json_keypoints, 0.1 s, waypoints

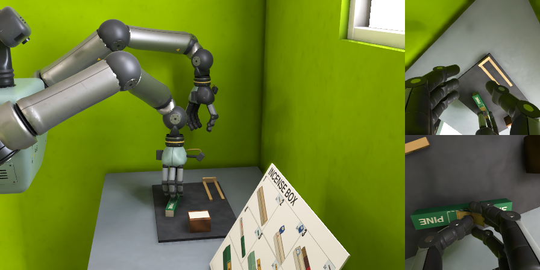R 518 52 59, -4 -16 -99, -24 -96 16, 13, tips 0 -8 142, 23 4 145, 0 22 146, -23 4 145. L 640 274 209, 0 0 -100, 70 -71 0, 40, tips 0 30 145, 23 -28 146, 0 -28 147, -23 -28 147. Base. Camera 414 -1299 637, 14 95 -28, 99 -14 0
{"right": {"points": [522.9, 71.1, 177.0, 521.9, 67.5, 55.9, 514.2, 36.3, 61.3], "thumb": [0.0, -8.3, 141.9], "index": [23.0, 3.5, 144.9], "middle": [0.0, 22.0, 145.5], "ring": [-23.0, 3.5, 144.8]}, "left": {"points": [639.5, 274.3, 329.4, 660.6, 253.1, 209.4, 618.5, 295.8, 209.4], "thumb": [0.0, 29.5, 144.8], "index": [23.0, -27.8, 146.5], "middle": [0.0, -28.1, 146.5], "ring": [-23.0, -28.0, 146.5]}, "base": [0.0, 0.0, 0.000]}

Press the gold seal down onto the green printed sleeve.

{"right": {"points": [522.7, 69.5, 177.8, 522.1, 69.1, 56.5, 513.7, 35.1, 61.8], "thumb": [0.0, -18.3, 144.9], "index": [23.0, 16.5, 146.9], "middle": [0.0, 15.0, 146.5], "ring": [-23.0, 16.5, 146.8]}, "left": {"points": [639.4, 274.3, 329.3, 660.7, 253.0, 209.4, 618.5, 295.5, 209.3], "thumb": [0.0, 30.3, 144.6], "index": [23.0, -27.9, 146.4], "middle": [0.0, -28.2, 146.5], "ring": [-23.0, -28.3, 146.4]}, "base": [-0.2, 0.0, 0.000]}
